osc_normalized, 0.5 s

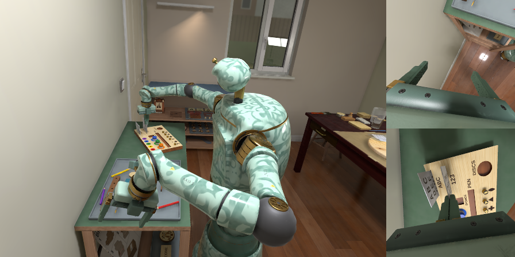R 500 -586 106, 2 -3 -100, -91 -41 0, 0. L 485 371 220, 42 -9 -90, -90 -16 -41, 105. Base. Camera 367 873 735, -11 -90 -41, -99 10 6

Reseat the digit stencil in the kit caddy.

[-0.005, 0.004, -0.021, -0.009, -0.001, -0.001, 1.00, 0.000, 0.000, 0.000, 0.000, 0.000, 0.000, -0.91, 0.000, 0.000, 0.000]
